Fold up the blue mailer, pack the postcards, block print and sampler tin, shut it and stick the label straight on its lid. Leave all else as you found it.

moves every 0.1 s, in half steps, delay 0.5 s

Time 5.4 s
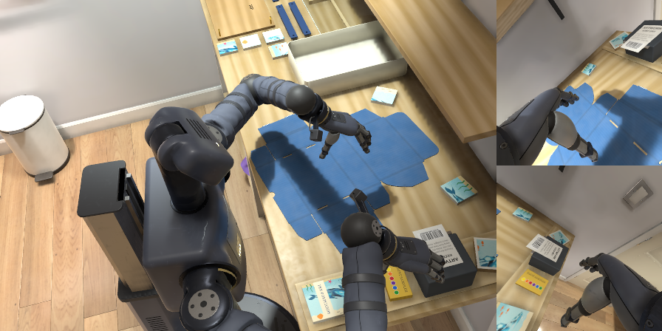C549 R549762395500600500600500510096t515488623i521606624m504606625r487607622l472604602e513735315 L528774494500600500400500490096t515512623i521394624m504394625r488393622l472396602e469765553

hold
R500496500 L500496500
R500486500e500486500 L500486500e500486500
R500472500e500472500 L500472500e499472502
R498460499e500462500 L498462499e500462500
R498452499e500456500 L498452499e504458498
R500450500e502454501 L500448500e504454498
R500452500e502454501 L500452500e502454501
R500458500e500458500 L500458500e500458500
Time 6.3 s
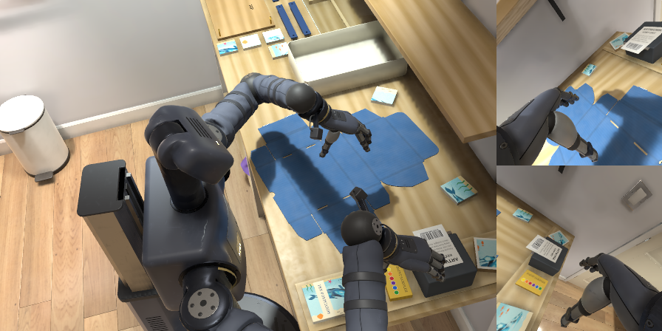C549 R549759395500600500600500510096t515488623i521606624m504606625r487607622l472604602e513734315 L529772494500600500400500490096t515512623i521394624m504394625r488393622l472396602e470764553

R500460500e500458500 L500460500e500460500
R500460500e500460500 L500460500e500460500
R500460500e500460500 L500460500e500460500
R500462500e500460500 L500460500e500460500
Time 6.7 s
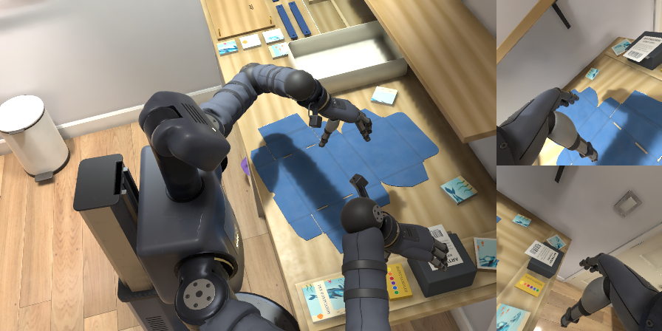C549 R549749395500600500600500510096t515488623i521606624m504606625r487607622l472604602e513724316 L528761494500600500400500490096t515512623i521394624m504394625r488393622l472396602e470754553

R500460500e500460500 L500460500e500460500
R498460499e500462500 L500460500e500460500
R498462499e500462500 L500462500e500460500
R500464500e500462500 L500462500e500462500
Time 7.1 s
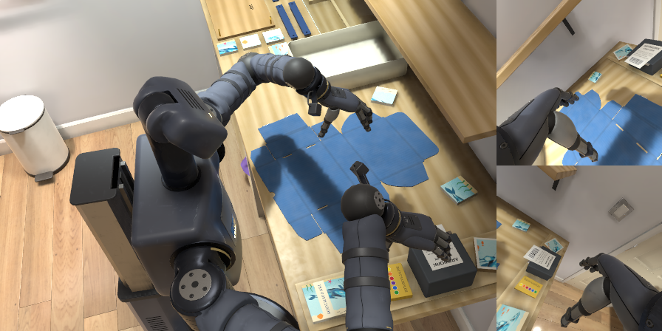C549 R549740395500600500600500510096t515488623i521606624m504606625r487607622l472604602e513715316 L528752494500600500400500490096t515512623i521394624m504394625r488393622l472396602e470745553

R500468500e500464500 L500468500e496464500
R500478500e499472497 L500480500e492472502
hold
R500500500
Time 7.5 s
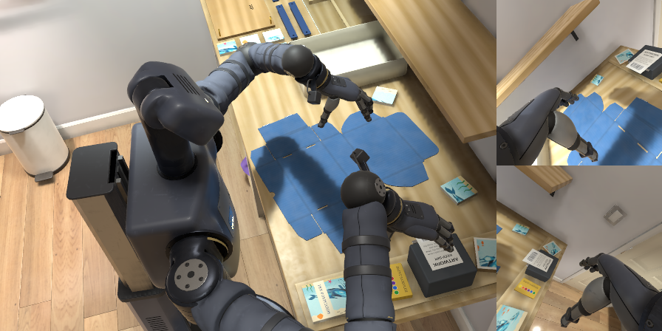C549 R549731395500600500600500510096t515488623i521606624m504606625r487607622l472604602e513706316 L528744494500600500400500490096t515512623i521394624m504394625r488393622l472396602e471736553

hold
hold
hold
B500500499
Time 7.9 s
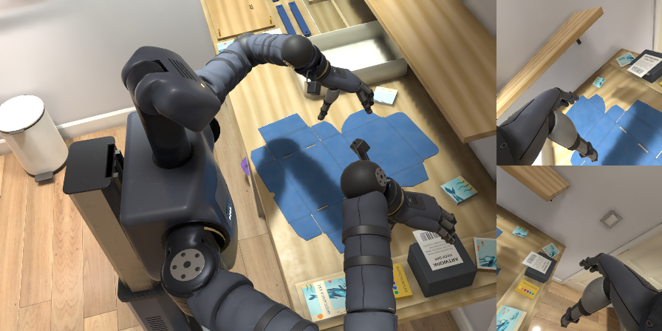C549 R549725395500600500600500510096t515488623i521606624m504606625r487607622l472604602e513699315 L528738494500600500400500490096t515512623i521394624m504394625r488393622l472396602e470729553

B500500492
B500500479
B500500466
R500500496 L500498496 B500500455
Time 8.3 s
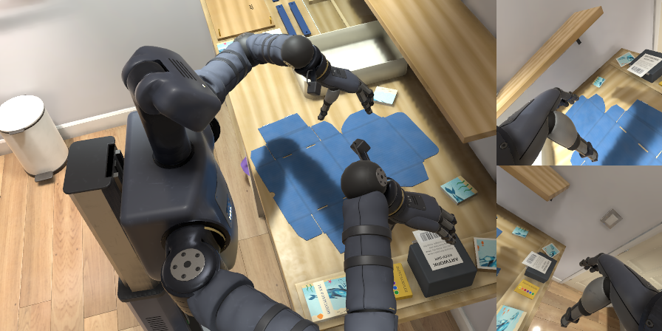C549 R549725395500600500600500510096t515488623i521606624m504606625r487607622l472604602e513699315 L528738494500600500400500490096t515512623i521394624m504394625r488393622l472396602e469729553

R498500495 B500500445
B500500436
L501500498 B500500430
B500500427
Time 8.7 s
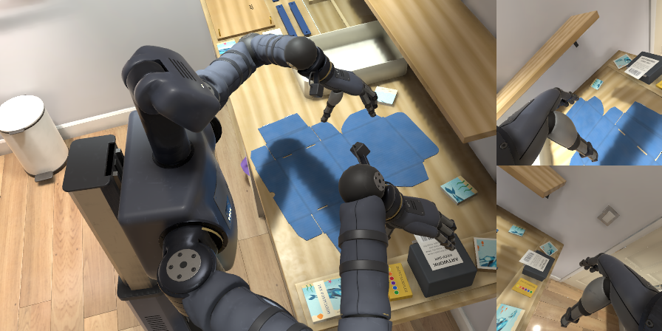C549 R548725391500600500600500506096t515488623i521606624m504606625r487607622l472604602e510699313 L531738490500600500400500494096t515512623i521394624m504394625r488393622l472396602e473729552

B500500425
B500500425
L498498500 B500500427
B500500432
